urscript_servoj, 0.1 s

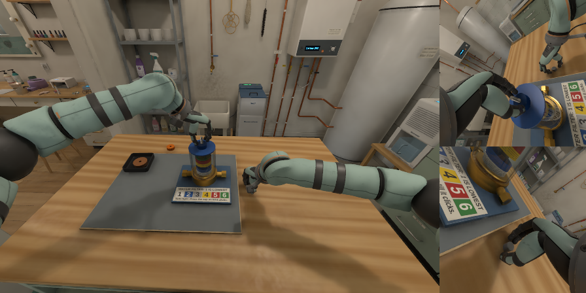R joints 79 51 -76 101 70 -67 77, 559 -96 13, 0 0 -100, 94 34 0, 29, tips 13 19 104, 18 60 105, 3 61 105. L joints 97 51 -69 81 116 -71 19, 598 72 189, 1 0 -100, -62 79 0, 26, tips 13 -20 104, 17 -58 105, 3 -59 105. Torso joints 237. Base. Head 1 28. Camera 157 2 488, 81 2 -59, 2 -100 0
servoj([1.3825, 0.8965, -1.3301, 1.7688, 1.2154, -1.1716, 1.3391]) # right
rq_move(162) # right
set_thumb([0.013, 0.019, 0.104]) # right
set_index([0.018, 0.060, 0.105]) # right
set_middle([0.003, 0.061, 0.105]) # right
servoj([1.6889, 0.8857, -1.2019, 1.4112, 2.0324, -1.2331, 0.3307]) # left
rq_move(173) # left
set_thumb([0.013, -0.020, 0.104]) # left
set_index([0.017, -0.058, 0.105]) # left
set_middle([0.003, -0.059, 0.105]) # left
set_torso([0.237])
set_base([0.000, 0.000, 0.0000])
set_head([0.0240, 0.4954])

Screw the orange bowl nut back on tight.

rq_move(161) # right
set_thumb([0.013, 0.018, 0.104]) # right
set_middle([0.003, 0.060, 0.105]) # right
rq_move(115) # left
set_thumb([0.013, -0.009, 0.104]) # left
set_index([0.017, -0.069, 0.105]) # left
set_middle([0.003, -0.070, 0.105]) # left
set_base([0.000, 0.000, 0.0001])
